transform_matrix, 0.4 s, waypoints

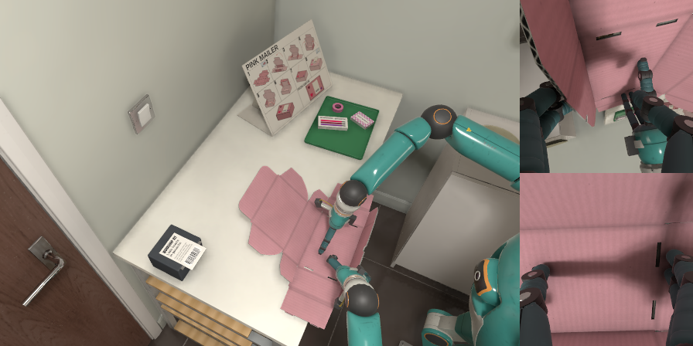R 555 -66 819, 14 0 -99, 2 -100 1, 126, tips 0 -75 146, 12 74 147, -12 75 146. L 471 50 869, 24 -64 -73, 95 -1 32, 61, tips 0 38 146, 12 -40 147, -12 -39 147. Base. Camera 487 572 1880, 28 -55 -78, -89 -45 0
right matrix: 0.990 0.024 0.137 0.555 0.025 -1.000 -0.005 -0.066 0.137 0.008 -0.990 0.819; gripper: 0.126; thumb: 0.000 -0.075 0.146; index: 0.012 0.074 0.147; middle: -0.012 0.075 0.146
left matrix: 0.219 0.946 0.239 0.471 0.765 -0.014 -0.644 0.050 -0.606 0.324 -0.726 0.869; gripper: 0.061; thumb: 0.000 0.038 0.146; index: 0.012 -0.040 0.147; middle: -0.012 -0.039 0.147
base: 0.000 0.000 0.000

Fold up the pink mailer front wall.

right matrix: 0.991 0.025 0.134 0.553 0.027 -1.000 -0.015 -0.067 0.134 0.018 -0.991 0.808; gripper: 0.118; thumb: 0.000 -0.074 0.146; index: 0.012 0.074 0.146; middle: -0.012 0.065 0.150
left matrix: 0.162 0.973 0.167 0.495 0.730 -0.004 -0.684 0.047 -0.664 0.233 -0.710 0.870; gripper: 0.045; thumb: 0.000 0.039 0.146; index: 0.012 -0.035 0.147; middle: -0.012 -0.030 0.146
